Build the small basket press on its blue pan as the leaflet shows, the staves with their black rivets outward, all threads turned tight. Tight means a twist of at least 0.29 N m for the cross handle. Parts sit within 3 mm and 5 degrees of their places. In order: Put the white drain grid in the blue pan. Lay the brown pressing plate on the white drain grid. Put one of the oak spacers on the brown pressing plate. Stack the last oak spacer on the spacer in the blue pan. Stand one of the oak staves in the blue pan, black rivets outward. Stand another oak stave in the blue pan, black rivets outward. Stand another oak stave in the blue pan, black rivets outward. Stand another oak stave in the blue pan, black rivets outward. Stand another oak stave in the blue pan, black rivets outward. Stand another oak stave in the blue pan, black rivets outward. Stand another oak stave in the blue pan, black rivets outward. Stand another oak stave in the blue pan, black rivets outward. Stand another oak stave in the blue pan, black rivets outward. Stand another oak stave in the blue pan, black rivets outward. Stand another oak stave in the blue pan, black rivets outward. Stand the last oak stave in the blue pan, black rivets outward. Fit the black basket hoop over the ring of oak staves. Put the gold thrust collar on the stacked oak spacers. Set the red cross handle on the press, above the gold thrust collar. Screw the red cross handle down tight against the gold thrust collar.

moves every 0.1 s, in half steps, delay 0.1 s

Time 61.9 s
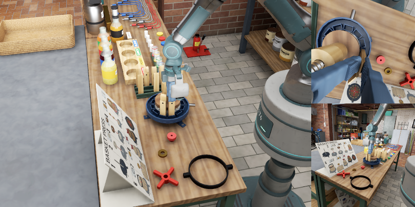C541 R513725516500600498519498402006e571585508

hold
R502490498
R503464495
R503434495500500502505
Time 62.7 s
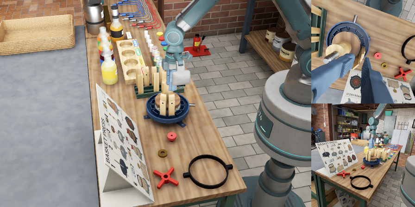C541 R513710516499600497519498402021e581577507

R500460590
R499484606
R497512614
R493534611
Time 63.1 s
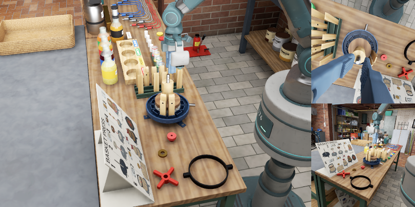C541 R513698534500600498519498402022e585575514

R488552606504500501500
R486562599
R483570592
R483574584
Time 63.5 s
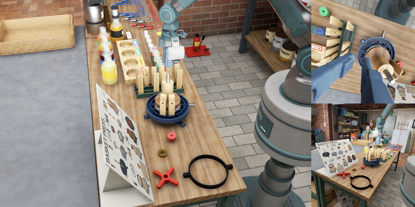C541 R510708556500600498520498402022e578584526

R485568562504500501500
R490552539
R497526516
R501508504
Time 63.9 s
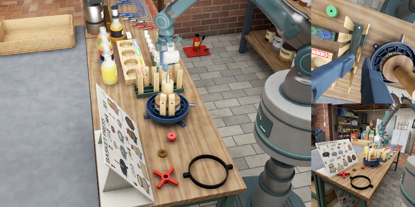C541 R507722571500600499520499402022e571596536

hold
hold
R500512498
R501528496
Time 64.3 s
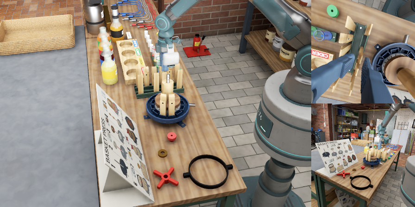C541 R507723571500600500520500402021e570597536

R501538496
R500536498
R502528502
R504520503500500500478
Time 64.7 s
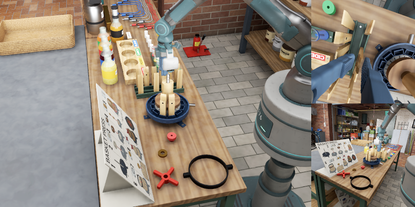C541 R506730571500600500520500402021e568601537

R502510500
hold
hold
R502492498
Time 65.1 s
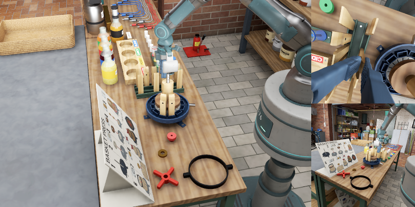C541 R506734572500600500520500402007e566603538

R502472500
R503446496500502500500
R509428486500512500500
R516422471500526500500
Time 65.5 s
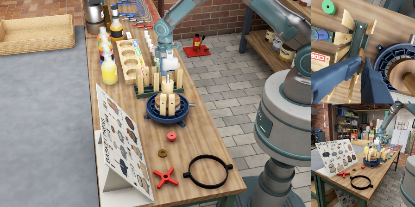C541 R506730572500600500519500402006e568600537

R521432451498538500500
R526448432496546500500
R529474417496546500500
R529496414498542500500
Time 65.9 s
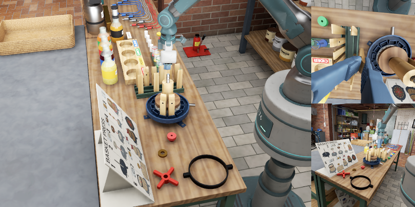C541 R510715562500600499494499400006e575589530

R523516432498532500500
R513524458498522500500
R507518481496512501500
R504506492498504501500
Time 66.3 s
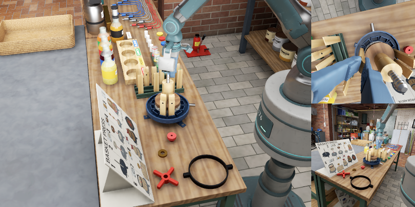C541 R514718549499600498470498405006e576585524

hold
hold
hold
R502500499
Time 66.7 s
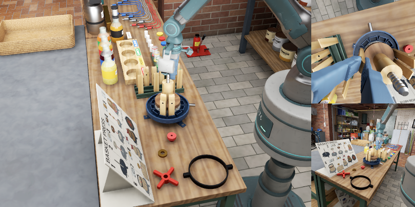C541 R515719548499600497468497405006e576585524

R500504500498500501500
R500508500
R502508499
R503508497
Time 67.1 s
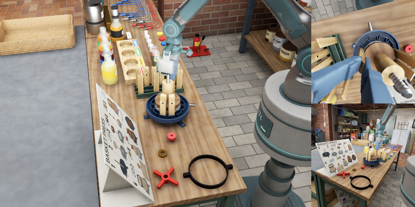C541 R514720548499600496468496405006e575586525

R503506497
R501506497
R502506499
R502508499
